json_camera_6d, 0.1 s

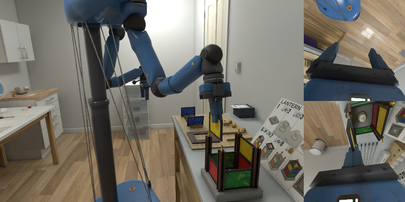R 222 62 695, 7 100 -7, 100 -6 7, 5. L -56 -31 1652, 5 97 24, -36 -21 91, 94. Base. Camera 512, -5 -97 -24
{"right": {"position": [0.222, 0.062, 0.695], "rotation": [-0.069, 0.074, 0.995, 0.995, -0.063, 0.073], "gripper": 0.005}, "left": {"position": [-0.056, -0.031, 1.652], "rotation": [-0.932, 0.129, -0.339, -0.360, -0.207, 0.910], "gripper": 0.094}, "base": [0.000, 0.000, 0.000]}

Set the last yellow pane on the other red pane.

{"right": {"position": [0.223, 0.083, 0.699], "rotation": [-0.064, 0.067, 0.996, 0.995, -0.077, 0.069], "gripper": 0.000}, "left": {"position": [-0.056, -0.031, 1.652], "rotation": [-0.932, 0.129, -0.339, -0.360, -0.207, 0.910], "gripper": 0.094}, "base": [0.000, 0.000, 0.000]}
